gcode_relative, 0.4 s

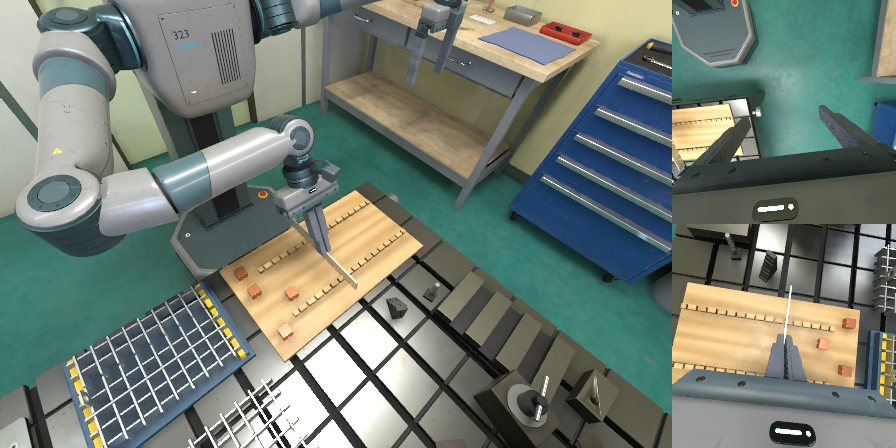R 634 -61 101, 42 -1 -91, -3 -100 0, 3. L 480 449 300, 0 0 -100, 0 100 0, 128. Base. Camera 907 -340 662, -42 48 -77, 69 72 8

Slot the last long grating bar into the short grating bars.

T1 G91 G1 X-9.1 Y-43.9 Z15.4 A-0.8 B2.5 C10.4 S0.0
